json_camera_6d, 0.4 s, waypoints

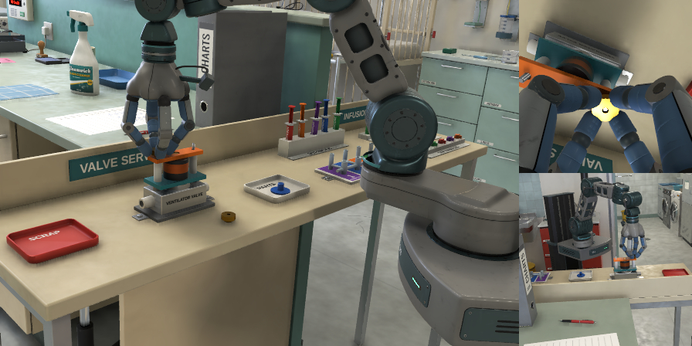R -187 -47 1040, -7 94 33, -92 6 -38, 19, tips 0 -19 156, 19 0 156, 0 19 156, -19 0 157. Base. Camera 439, 6 -94 -33
{"arm": {"position": [-0.187, -0.047, 1.040], "rotation": [0.375, 0.328, -0.867, -0.924, 0.064, -0.376], "gripper": 0.019, "thumb": [0.000, -0.019, 0.156], "index": [0.019, 0.000, 0.156], "middle": [0.000, 0.019, 0.156], "ring": [-0.019, 0.000, 0.157]}, "base": [0.000, 0.000, 0.000]}

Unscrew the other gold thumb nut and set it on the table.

{"arm": {"position": [-0.188, -0.048, 1.041], "rotation": [0.976, 0.128, -0.176, -0.208, 0.309, -0.928], "gripper": 0.004, "thumb": [0.000, 0.013, 0.134], "index": [-0.027, 0.000, 0.115], "middle": [0.000, -0.028, 0.114], "ring": [0.029, 0.000, 0.114]}, "base": [0.000, 0.000, 0.000]}
